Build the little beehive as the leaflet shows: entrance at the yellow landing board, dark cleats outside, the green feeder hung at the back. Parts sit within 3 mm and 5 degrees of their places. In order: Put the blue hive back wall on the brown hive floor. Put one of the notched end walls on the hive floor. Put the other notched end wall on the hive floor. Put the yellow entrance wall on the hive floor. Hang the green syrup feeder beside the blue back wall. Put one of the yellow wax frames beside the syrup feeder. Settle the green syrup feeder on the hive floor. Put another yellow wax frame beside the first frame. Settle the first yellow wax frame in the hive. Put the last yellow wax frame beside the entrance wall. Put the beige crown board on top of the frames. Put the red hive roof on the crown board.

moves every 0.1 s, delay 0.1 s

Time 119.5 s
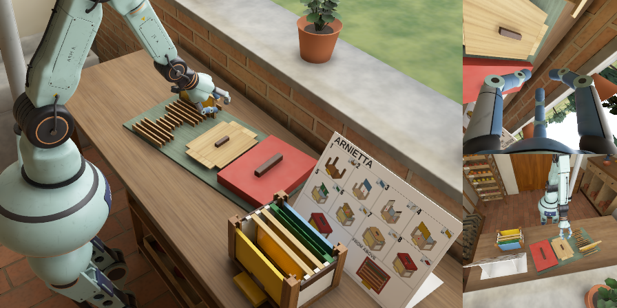C542 R486731577546581537558441556035t500475647i522513647m478513647e421608524

R485501549491496517500
R483502552490497516500
R483502551490497516500
R484502550489497515500
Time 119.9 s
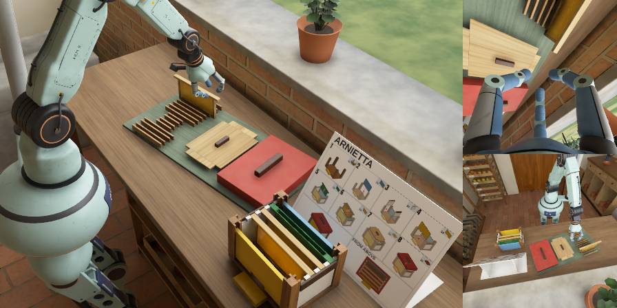C542 R479732597523594526567465566035t500475647i522513647m478513647e423615536

R485503549487498513500
R485506550486499511500
R484510550486499509500
R485518546490499505500
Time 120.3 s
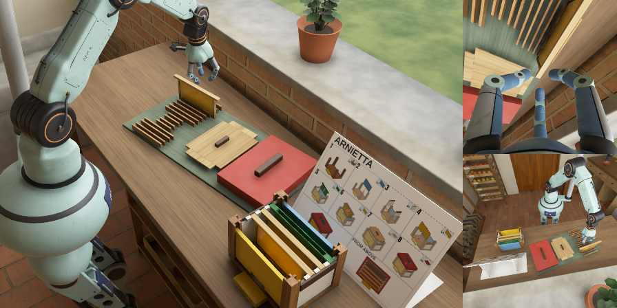C542 R472734619504600507569492572035t500475647i522513647m478513647e427632555

R487525538496500502500
R491527524499500501500
R496524511
R500515504
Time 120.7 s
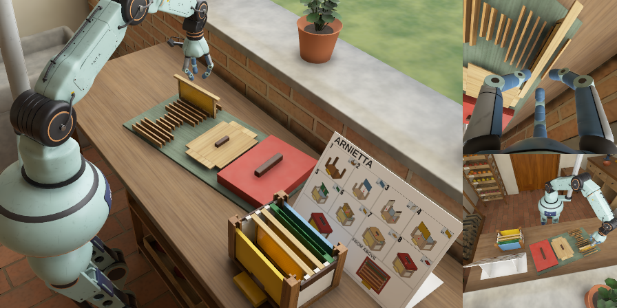C542 R467744632500600499569500572035t500475647i522513647m478513647e427647565

R500508501
hold
hold
hold
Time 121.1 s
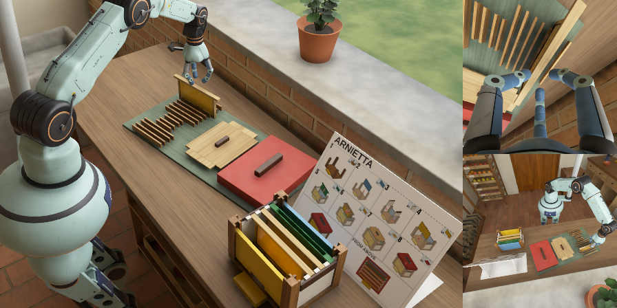C542 R467747633501600500569500572035t500475647i522513647m478513647e427648565

hold
hold
R500506500
R500511500
R500512500
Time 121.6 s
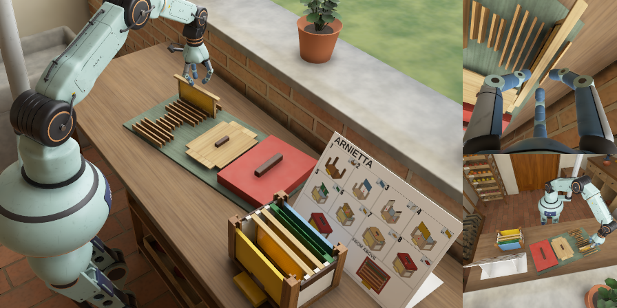C542 R467750633501600500569500572035t500475647i522513647m478513647e428649566

R500510500
R500508500
R500506500
R500504500
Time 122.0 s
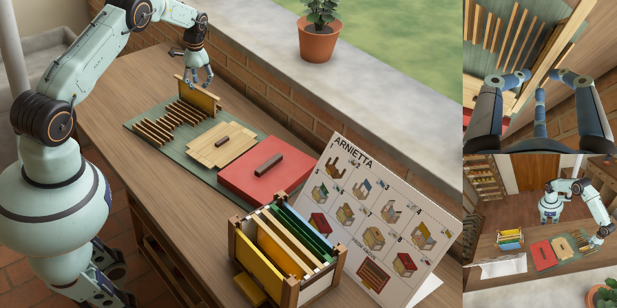C542 R467753633501600500569499572035t500475647i522513647m478513647e428651566

R500503500
hold
hold
hold
Rt500512500i493496500m507496500
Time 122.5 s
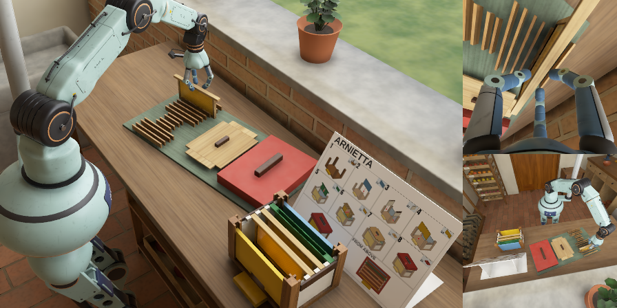C542 R467754633501600500569499572035t500475647i522513647m478513647e428651567

hold
hold
Rt500507499i495496499m505496499
Rt500509497i494493497m507494497
Rt500512495i492491496m509491496
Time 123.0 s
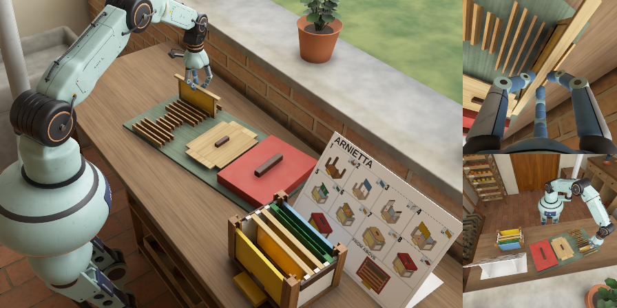C542 R467754633501600500569499572021t500483648i516511648m484511648e428651566

Rt500515494i492489495m509489495
Rt500517492i492487494m508488494
Rt500519490i492486494m507487494
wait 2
R500493500
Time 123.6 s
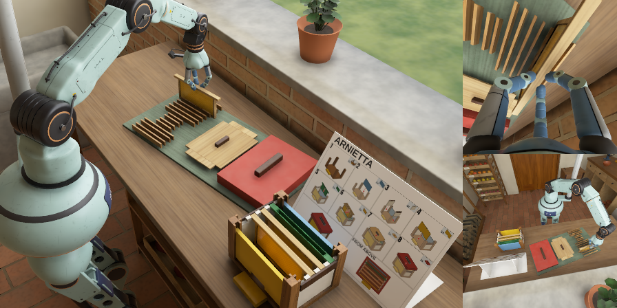C542 R467754633500600500569500572018t500484648i514510647m486510647e428651567

R500484500
R500474500
R500465501
R500455501
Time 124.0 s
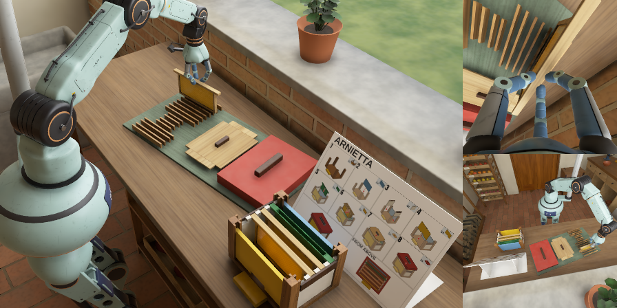C542 R467743633501600500569499572018t500484648i514510647m486510647e427646564

R500449499
R502448491
R506453482
R510464468
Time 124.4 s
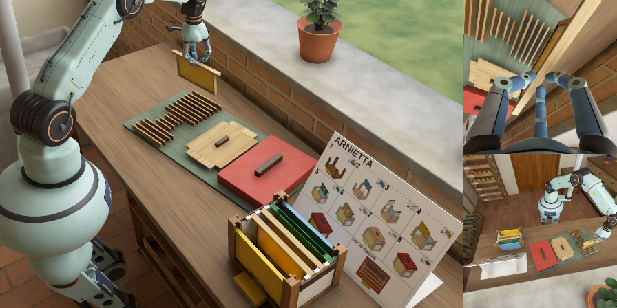C542 R468722629501600501569499572018t500484648i514510647m486510647e424634558

R514475456500501500500
R516485450
R516491448499501500500
R516495447499502500500
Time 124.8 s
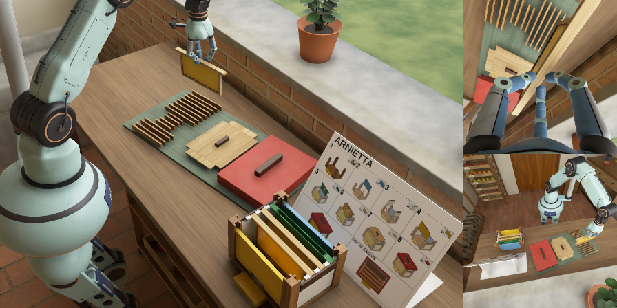C542 R474714608501600501570499572018t500484648i514510647m486510647e424621544

R516497447499502500500
R516498447499502500500
R516499448499502501500
R516500447499502501500
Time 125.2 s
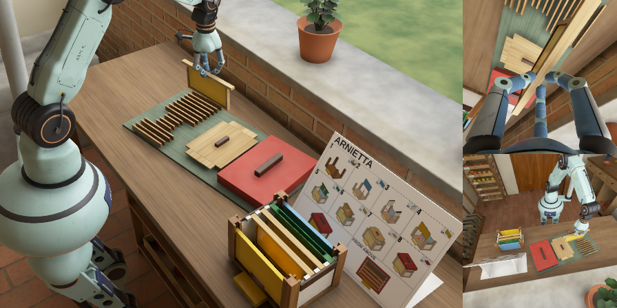C542 R481714585501600501572499570018t500484648i514510647m486510647e424613531

R516500447499502500500
R516499446
R516499447499502500500
R516500448
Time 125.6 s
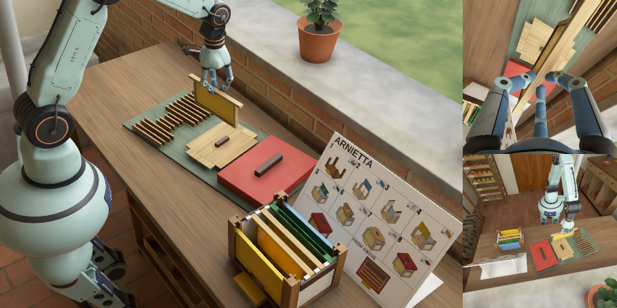C542 R488714562501600500574499568018t500484648i514510647m486510647e424609520

R516500448500502500500
R516500448500502500500
R516500448499502500500
R517500447499502500500
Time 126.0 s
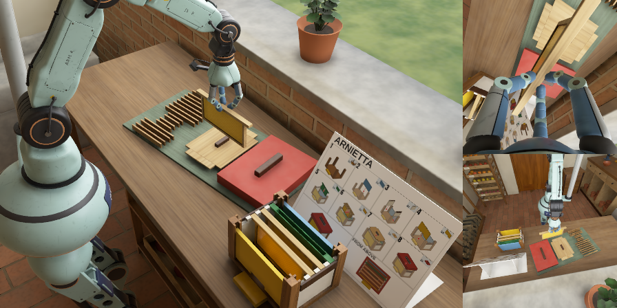C542 R495714539500600501576499566018t500484648i514510647m486510647e425607512

R516499447499502500500
R516499447
R516500448499502499500
R516500448
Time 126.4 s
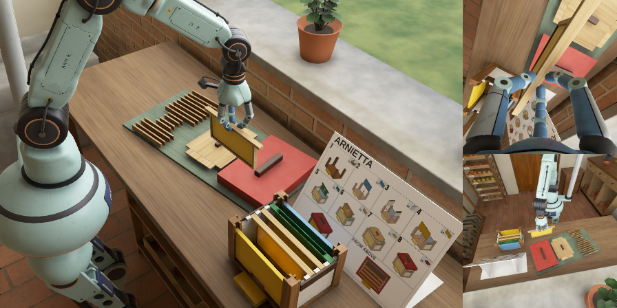C542 R502714516500600500577499563018t500484648i514510647m486510647e428607504

R516500447499502500500
R516500448499502500500
R516500448499502500500
R516500448499502500500
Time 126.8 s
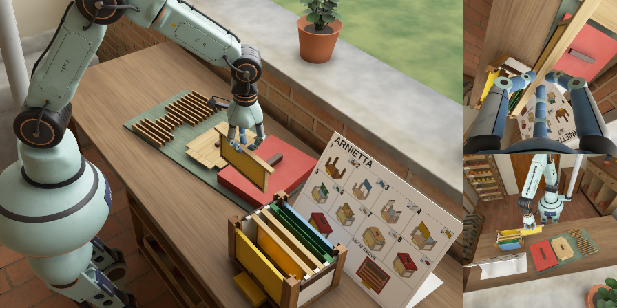C542 R508714493500600500579500561018t500484648i514510647m486510647e432610495

R517500447
R516500447499502500500
R516500447
R516500447500502499500
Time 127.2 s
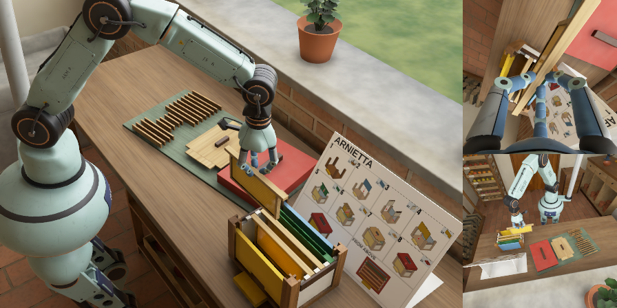C542 R515714470500600500580500559018t500484648i514510647m486510647e438614486

R517500447
R516501449
R514502453
R511503464
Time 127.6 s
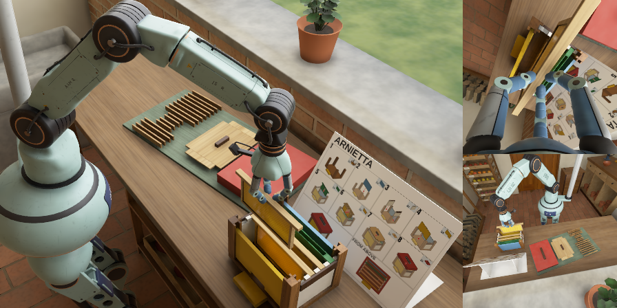C542 R522714447500600500581500558018t500484648i514510647m486510647e445622475

R507504475
R504504486
R502503495
hold
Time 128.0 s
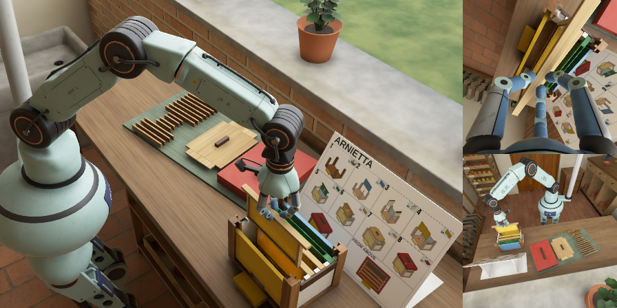C542 R524716440501600500581500558018t500484648i514510647m486510647e447626472

hold
hold
R500500500
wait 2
R500507501499501501500
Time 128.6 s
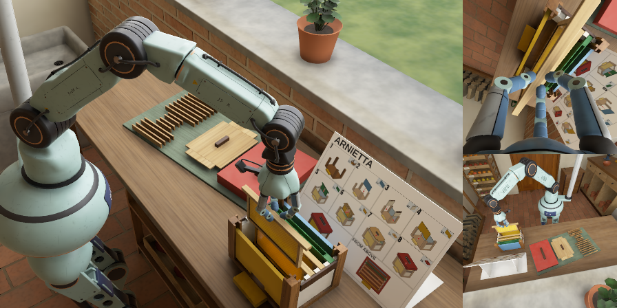C542 R524716440501600500581500558018t500484648i514510647m486510647e447626472

R500514501
R500520501500501501500
R500523500501500501500
R500529500
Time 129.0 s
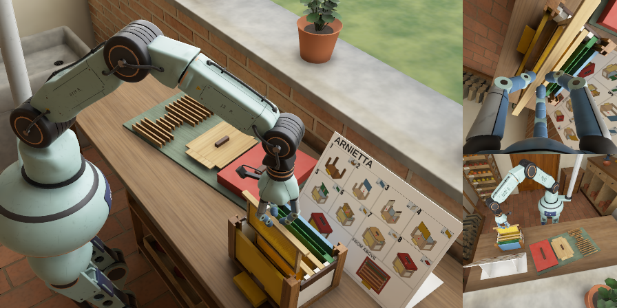C542 R524724441499600500582501557018t500484648i514510647m486510647e450629471

R500531499
R500532500
R500530500501500500500
R500525500
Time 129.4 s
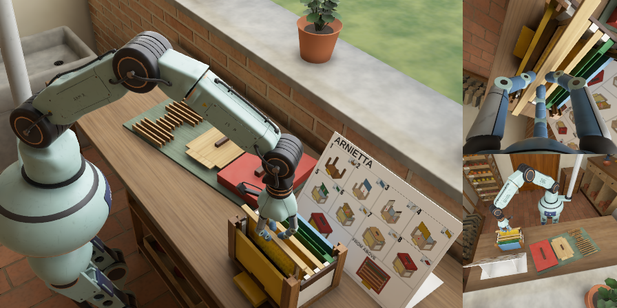C542 R524738441498600500582501558018t500484648i514510647m486510647e454635469

R499519499
R500512500500500500500
R500507500
R500504500
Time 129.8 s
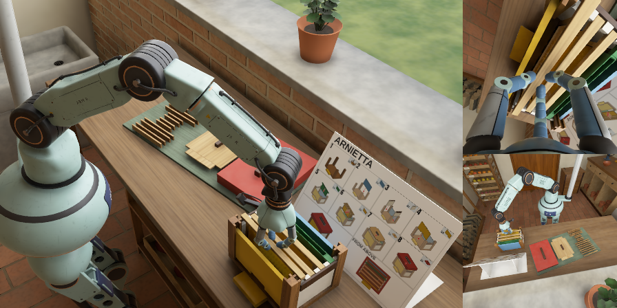C542 R524744440498600501582501558018t500484648i514510647m486510647e456638468

hold
R500501500
hold
hold
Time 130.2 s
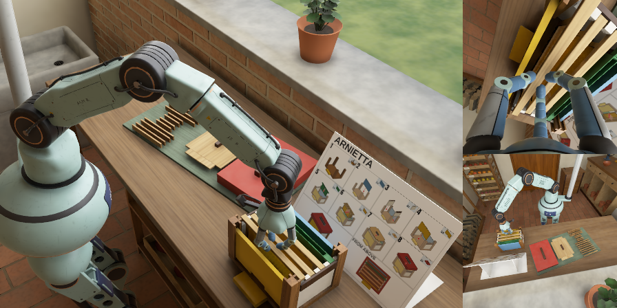C542 R524744440498600501582501558018t500484648i514510647m486510647e456638468

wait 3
R500500500
R500501501
R500503501
R500503500
R500503499
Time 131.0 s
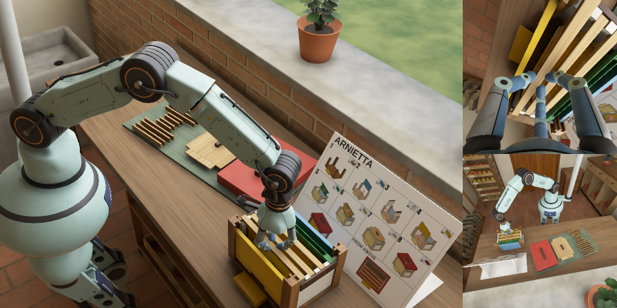C542 R524745441498600501582501558018t500484648i514510647m486510647e456639468

R500502499
R500503500
R500504501
R500504501499500499500
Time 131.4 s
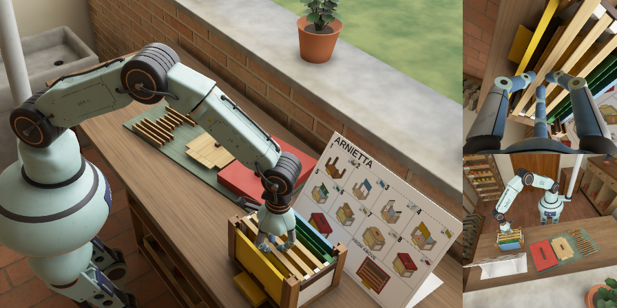C542 R524747440498600501582501558018t500484648i514510647m486510647e457639468

R500503500
hold
R499501500499500500500
hold
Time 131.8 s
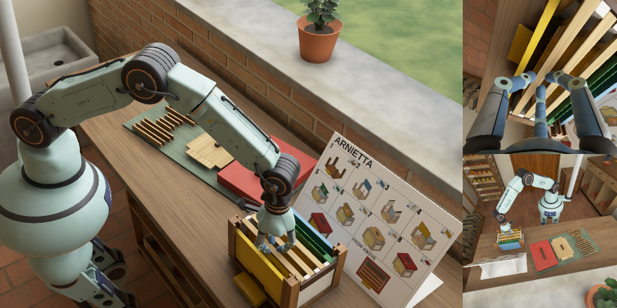C542 R524748440499600499582501558018t500484648i514510647m486510647e457639468

hold
Rt500487499i511506500m490506499
Rt500487497i509505498m491505498
Rt500488496
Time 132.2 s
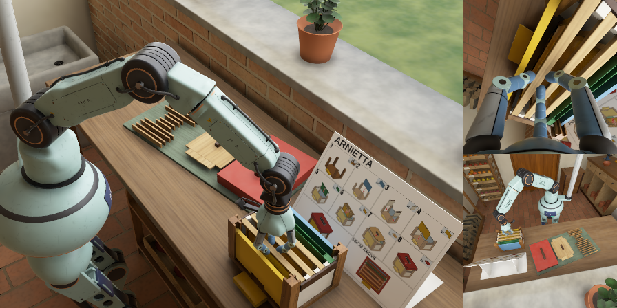C542 R524748440499600499582501558030t500476646i519512646m482512645e457639469

Rt500494500i509506499m490506500
Rt500498504i503502502m495503502
Rt500500505i500501503m497502503
Ri495499503m500502504
